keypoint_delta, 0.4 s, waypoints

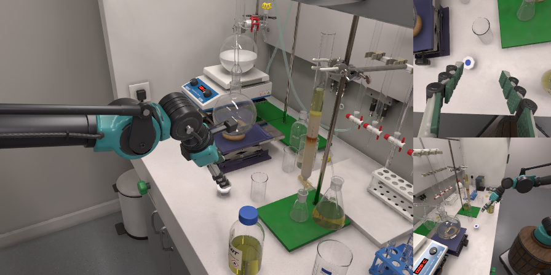R 36 529 696, 36 84 41, 18 37 -91, 64. Camera 696, 0 53 85, 100 1 0

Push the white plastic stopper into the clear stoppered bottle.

R474567527480494512564448543
